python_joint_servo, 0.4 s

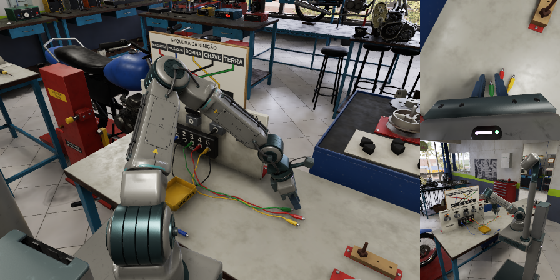R joints -26 58 -60 118 73 25 -6, 499 -251 41, 12 -43 -89, -96 -28 1, 21. Torso joints 591. Base. Camera -230 -280 714, 77 35 -54, 41 -91 -1
arm.servo_j([-0.447, 1.011, -1.056, 2.065, 1.275, 0.435, -0.106])
arm.gripper.move(0.021)
torso.move(0.591)
base.move(0.000, 0.000, 0.000)

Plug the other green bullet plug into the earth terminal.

arm.servo_j([-0.423, 1.040, -1.007, 2.060, 1.334, 0.406, -0.133])
arm.gripper.move(0.018)
